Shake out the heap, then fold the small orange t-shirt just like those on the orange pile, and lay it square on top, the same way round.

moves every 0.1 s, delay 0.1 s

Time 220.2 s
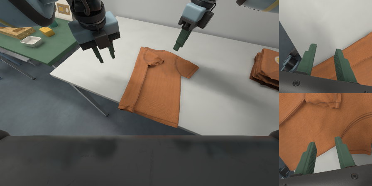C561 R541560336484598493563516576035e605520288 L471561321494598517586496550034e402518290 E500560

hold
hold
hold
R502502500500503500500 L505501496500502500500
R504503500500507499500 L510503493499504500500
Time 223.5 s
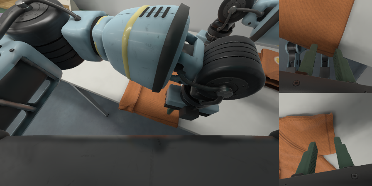C561 R569582334499600500575501434032e621525277 L533582275500600501597501475031e461527297 E500560

R502502500500503500500 L504501497
R500500500500501500500
R500500500
L500500500
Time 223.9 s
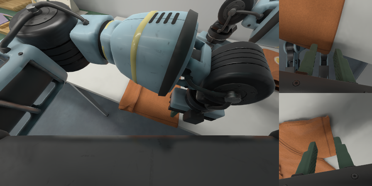C561 R570583334500600500571500429032e622525277 L535583273500600500596500472031e463528297 E500560

R500501500 L500501500
R501505500 L501505500
R501509499 L502510500
R502512499e501502499 L502512499500501501500
R502512499e501501499 L502511499
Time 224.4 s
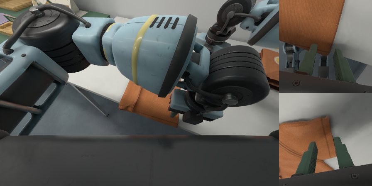C561 R570585334500600500571500429032e622526277 L536585274500600500596500473031e463529297 E500560

R501511499 L502511499500500500500
R501511499 L502512499
R502511499 L502512499
R502511499500500500494 L502511500500500500494
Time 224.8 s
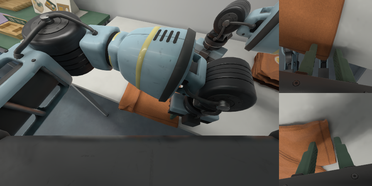C561 R571589333500600500571500429032e622527276 L537589273500600500596500472031e464532296 E500560

R499507500 L500506500
R498502502500500500493 L498502501500500500493
R497500503 L497503501
R497501503500500500492 L496502501500500500493
